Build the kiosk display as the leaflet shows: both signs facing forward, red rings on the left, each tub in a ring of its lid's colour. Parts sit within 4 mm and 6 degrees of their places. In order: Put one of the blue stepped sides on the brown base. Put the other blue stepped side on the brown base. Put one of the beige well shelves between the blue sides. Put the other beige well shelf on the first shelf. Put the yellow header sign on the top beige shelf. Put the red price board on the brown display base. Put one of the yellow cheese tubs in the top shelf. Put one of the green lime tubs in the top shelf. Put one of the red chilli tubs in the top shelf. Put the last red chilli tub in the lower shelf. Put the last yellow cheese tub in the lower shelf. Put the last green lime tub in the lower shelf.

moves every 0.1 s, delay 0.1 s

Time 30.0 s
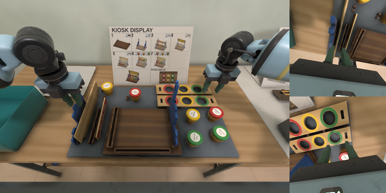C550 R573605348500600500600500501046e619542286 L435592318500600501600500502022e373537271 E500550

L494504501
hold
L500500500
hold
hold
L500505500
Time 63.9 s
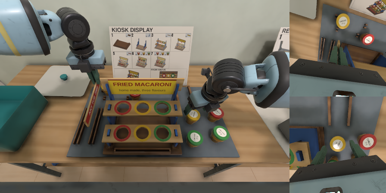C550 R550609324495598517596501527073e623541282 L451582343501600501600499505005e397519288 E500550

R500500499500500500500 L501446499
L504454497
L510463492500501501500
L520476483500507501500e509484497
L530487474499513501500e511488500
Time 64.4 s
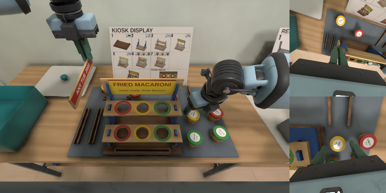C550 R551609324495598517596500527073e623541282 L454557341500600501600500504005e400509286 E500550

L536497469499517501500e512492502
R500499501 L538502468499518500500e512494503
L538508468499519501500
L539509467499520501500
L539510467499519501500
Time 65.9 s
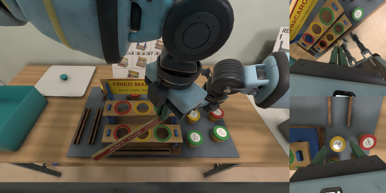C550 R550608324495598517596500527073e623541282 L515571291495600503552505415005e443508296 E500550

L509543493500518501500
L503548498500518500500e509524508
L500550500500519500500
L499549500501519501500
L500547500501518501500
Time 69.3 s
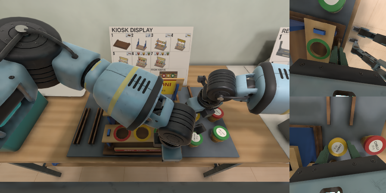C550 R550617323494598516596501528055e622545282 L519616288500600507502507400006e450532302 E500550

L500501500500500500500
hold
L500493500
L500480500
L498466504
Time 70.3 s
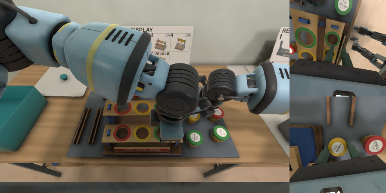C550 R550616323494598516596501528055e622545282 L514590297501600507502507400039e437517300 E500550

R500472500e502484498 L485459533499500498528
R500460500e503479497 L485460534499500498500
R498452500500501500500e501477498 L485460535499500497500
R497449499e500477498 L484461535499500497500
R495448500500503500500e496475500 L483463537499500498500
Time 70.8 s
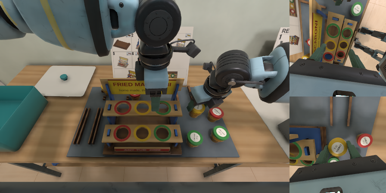C550 R550597323494598517596501527055e623534281 L506567315506600504502504400074e426512297 E500550

R493448500500504500500 L483465539500500498500
R489450499499505500500 L482471541499500497500
R485450499500505500500 L481477543499500497500
R479455499500505500500 L481492542500500498500e501505502
R472463499500505500500 L483509538500500498500e501510504
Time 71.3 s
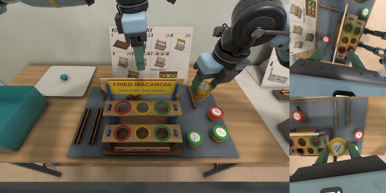C550 R544569323495598517598501519055e616521284 L496552337512599502502502400074e425512297 E500550

R464475498500505500500 L486527532500500498500e499516506
R457490498500505500500 L489541526500499497500
R454504498500505500500e460490520 L492550519500500497500
R453515498500505500500e459494519 L494554513499500498500
R453521498500505500500e459501519 L496555508500500498500
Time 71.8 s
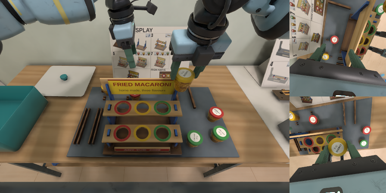C550 R522562321498599517600501509055e597514293 L489570351516599501502501400074e423525300 E500550

R454524498501505500500e457505518 L498554506
R457529497500505500500 L499555503
R462532498500503501500 L500554502
R472531499 L500546501e502522502
R486526499 L500534500e502514501
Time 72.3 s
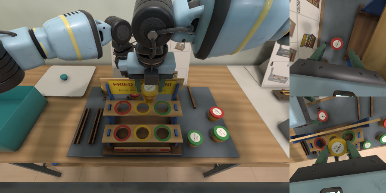C550 R500577320499599517600501502055e576520301 L488600353517598501502501400074e422540302 E500550

R495516499 L500519500500500500500
L500508500
R500501500 L500501500
R500500500500501500500
hold
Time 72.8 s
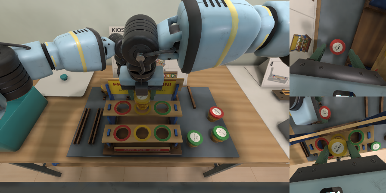C550 R497583319499598517600501502055e575522302 L488607354517598501502500400074e422542302 E500550

L500500500
hold
R500503500
R500509501501500500500
R500515501
R500519500
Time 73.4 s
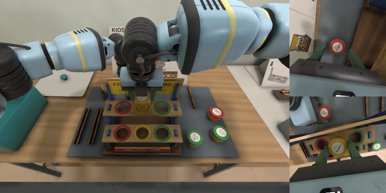C550 R497586320499598518600501501055e575524303 L488607354517598501502500400074e422542302 E500550

R500519500
R500515500501501500500
R500511500
R500506500
R500503500500500500510
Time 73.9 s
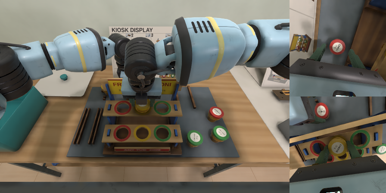C550 R497594320499598519600501500055e574528303 L488607354517598501502500400074e422542302 E500550

R500501500500500500508
hold
hold
R500493500
R500482500
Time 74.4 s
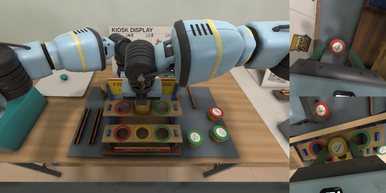C550 R497594320499598519600501500063e574527303 L488607354517598501502500400074e422542302 E500550

R503471499
R509464497e511477493
R519467495499499500511
R531478493499498500500
R541491491500496500500
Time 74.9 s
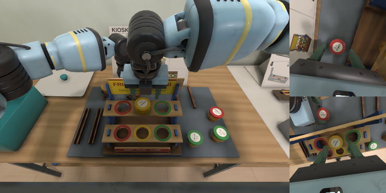C550 R503579318499598518600501501071e583519300 L488607354518598501502500400074e422542302 E500550

R547503489500495499500
R549512488499494499500
R548517488499494500500
R547520489500494500500e547512476
R546523489500494500500
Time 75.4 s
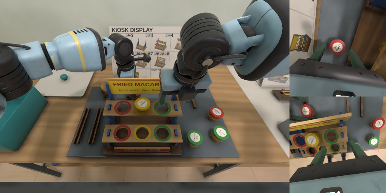C550 R528583313497598518599501511074e609524290 L488607353518598501502500400074e422542302 E500550

R546524489499494499500
R546524489499494499500
R545524489499493500500
R545525489499493500500
R544526490500495499500e530515460
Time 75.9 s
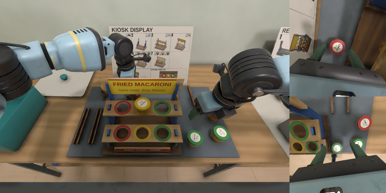C550 R553595307494598517597502524074e632534271 L488607353518598501502501400074e422542302 E500550

R543526491e525513460
R535523492500499500500
R524518494
R513512497
R505505499
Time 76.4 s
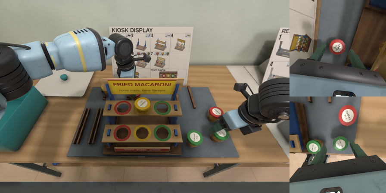C550 R571608304494598517596501527074e641540256 L488607354517598501502500400074e422542302 E500550

hold
hold
hold
R500505501
R500510501
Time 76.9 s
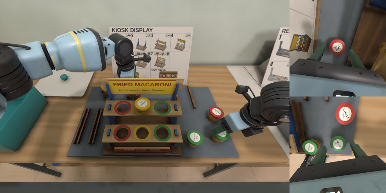C550 R572609303494598517596501527074e641541255 L488607354517598501502500400074e422542302 E500550

R500513500500500499500
R500513500
R500512500
R500509500
R500506500
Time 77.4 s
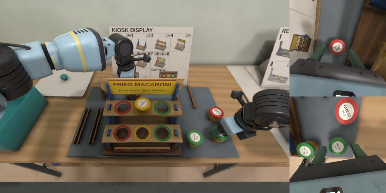C550 R572616303495598517596500527074e640543257 L488607354517598501502500400074e422542302 E500550

R500503500
hold
hold
R500500500500500500460
R500500500500500500460
R500500500500500500460
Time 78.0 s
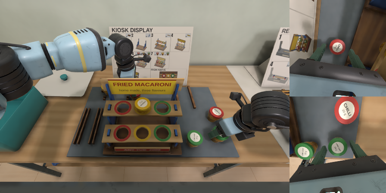C550 R572616303495598517596500527063e640543257 L488607354517598501502500400074e422542302 E500550

R500500500500500500460
R500500500500500500490
R500500500500500500490
R500495500500500500490
R500485500500501500500
R497473501500502500500
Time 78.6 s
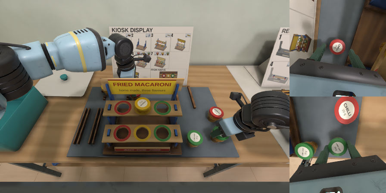C550 R572615303495598517596500527055e641542256 L488607354517598501502500400074e422542302 E500550

R491462503500503500500e496484507
R484457505500504500500
R476458508500505500500
R468463510499505500500
R463468512499505500500
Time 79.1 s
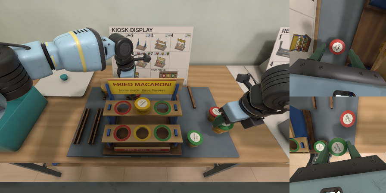C550 R564594306496598517598500520055e635533266 L488607354517598501502500400074e422542302 E500550

R459474513500505500500e470479538
R456478514501505501500e464478537
R454481515501505501500
R453484515500505500500
R453488515500505500500
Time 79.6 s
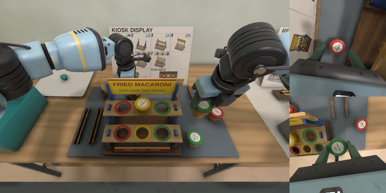C550 R541581313498598517599500510055e614523286 L488607354517598501502500400074e422542302 E500550

R452490515500505501500
R456496514500504501500e458493523
R464503512501503500500e464495517
R476509508501502500500
R488514504500502501500
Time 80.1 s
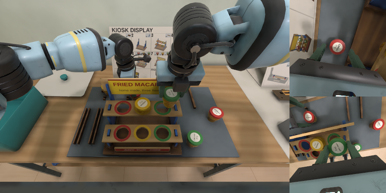C550 R518579320500598517600500502055e594520297 L488607354517598501502500400074e422542302 E500550

R496512501
R500507500
hold
hold
hold
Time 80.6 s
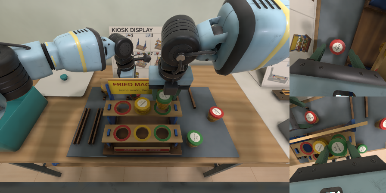C550 R516583320499599517600501501055e593522298 L488607354517598501502500400074e422542302 E500550

R501505499501500500500 L502505500
R501511498502500500500 L503511500
R501517499 L502514500
R500520500 L500514501
R499518500 L500512500
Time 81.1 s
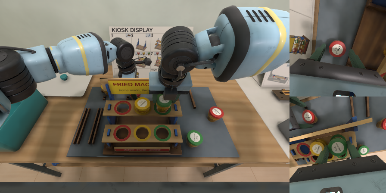C550 R516590320499598519600501501055e593526299 L489613354517598501502500400074e423545302 E500550

R500513500 L500510500
R500508500 L500506500
R500505500 L500503500
hold
R500502500 L500501500
R500502500500500500510 L500501500500500500460
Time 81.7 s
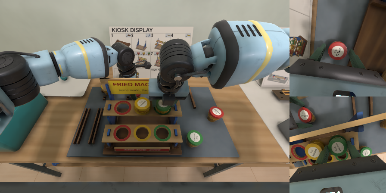C550 R516594320499598519600501501055e593528299 L489616354517598501502500400074e424547302 E500550

R500502500500500500508 L500500500500500500460
L500500500500500500460
L500499500500500500490
R500498500 L500497500500499500490
R500488500 L500488500500497500490
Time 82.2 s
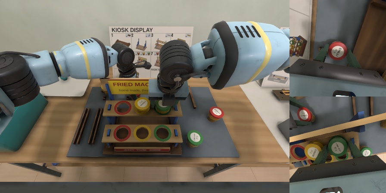C550 R516594320499598519600501501063e593528299 L489616354517598501502500400055e423547302 E500550

R501476500e501484496 L500477500500495500500
R506466500 L500462501500489500500
R512463500500500500511 L500451501500484500500e496469499
R522472501 L500446501500482500500
R531485503 L500445501500481500500
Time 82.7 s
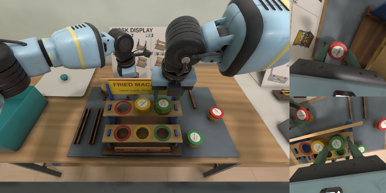C550 R520580320499598519600501501074e598520295 L489597354517598505521501402055e421535301 E500550

R540501504 L500444501499481500500
R546512504499500499500 L500444501499481500500e504468495
R547520504 L500445501500481500500e505468494
R545524504 L500445500500482500500e506470493
R544528504 L498449495500482500500e505472493
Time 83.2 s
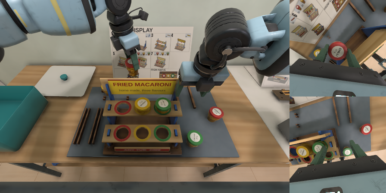C550 R542584323499598518600501501074e617526285 L489567354515598510554500416055e423519299 E500550

R543528504 L496453488500483500500e499471490
R543529504499500500500 L492463474500483501500
R542527504 L489468461500482500500
R541530503e519512477 L487479453500481500500
R537528503 L487487450499481500500
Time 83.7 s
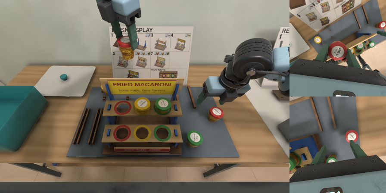C550 R566599325499598517600501501074e631535272 L485546341511598515579501439055e414505290 E500550

R527523503 L488497453499483500500
R517518502 L489509459499485500500e479493486
R507508502 L492523472499485500500e485498491
R502502500 L495536485499485500500e491506499
L498546494499484500500e497512506
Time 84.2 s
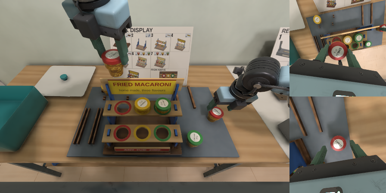C550 R576608327499598518600501501074e635539267 L480550320505598517594501466055e405502285 E500550

L499552499500483500500e501514509
R500501500 L499554500500482500500e503515510
L499551500500483499500e505515510
L499541500500487499500e505514509
L500527500500493500500
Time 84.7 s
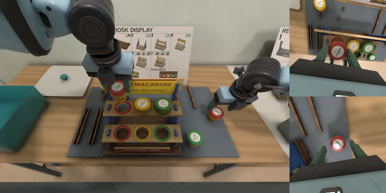C550 R576608326499598518600501501074e635539267 L479577320500598518600500498055e406509290 E500550

L500513499500497500500
L500504499
hold
hold
R500505501 L501507500501499500500
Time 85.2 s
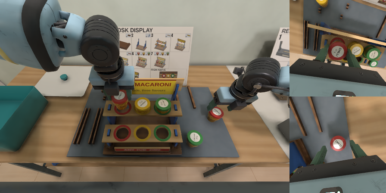C550 R576608327499598518600501501074e635539267 L479583320500598518600500502055e407511291 E500550

R501511502 L502514500
R501514502 L501519500
R501513501 L500519501
R500513500 L500517500
R500511500 L500513500
